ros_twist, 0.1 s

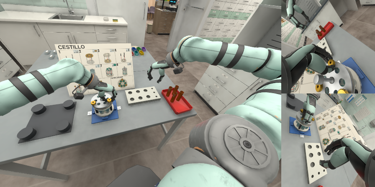R 397 -371 202, 0 0 -100, 94 34 0, 28, tips 13 19 104, 20 60 105, 5 59 105. L 469 -150 115, 0 0 -100, 23 97 0, 15, tips 13 -25 104, 20 -53 105, 5 -53 104. Base. Camera 138 -54 499, 52 -47 -71, -60 -80 9

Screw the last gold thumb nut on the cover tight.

right_twist: {linear: {x: 0.000, y: 0.000, z: 0.000}, angular: {x: 0.00, y: 0.00, z: 0.00}}
right_gripper: {position: 0.028}
right_thumb: {thumb_x: 0.000, thumb_y: 0.000, thumb_z: 0.000}
right_index: {index_x: 0.000, index_y: 0.000, index_z: 0.000}
right_middle: {middle_x: 0.000, middle_y: 0.000, middle_z: 0.000}
left_twist: {linear: {x: -0.002, y: 0.002, z: 0.003}, angular: {x: 0.00, y: 0.00, z: 0.00}}
left_gripper: {position: 0.001}
left_thumb: {thumb_x: 0.000, thumb_y: 0.000, thumb_z: 0.000}
left_index: {index_x: 0.000, index_y: 0.000, index_z: 0.000}
left_middle: {middle_x: 0.000, middle_y: 0.000, middle_z: 0.000}
cmd_vel: {linear: {x: 0.000, y: 0.000}, angular: {z: 0.00}}
